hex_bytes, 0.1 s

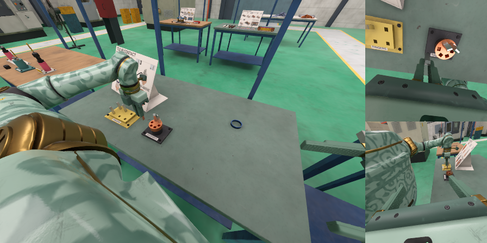R 218 196 65, -93 19 30, 30 -6 95, 110. L -196 375 411, -1 100 0, 84 1 -54, 11. Camera 504, 0 72 69, 100 0 0

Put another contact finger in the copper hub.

80080180080080080000082788B81F8088069A1FF4
